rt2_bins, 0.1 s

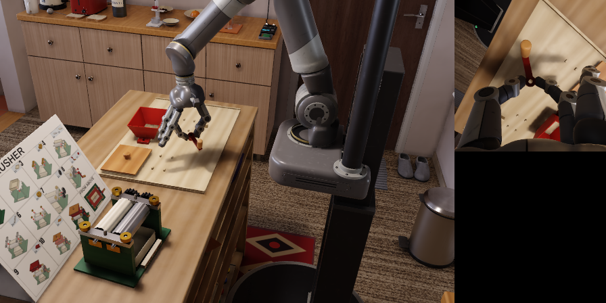R 455 -21 118, -12 7 -99, 82 57 -6, 14, tips 0 -20 174, 30 106 171, 0 18 177, -30 98 175. Base. Camera 37 1229 877, 19 -82 -53, -97 -25 4

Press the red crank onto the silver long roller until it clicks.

0 127 134 128 129 132 103 254 128 128 128 128 128 128 128 128 128 128 128 128 128 128 128
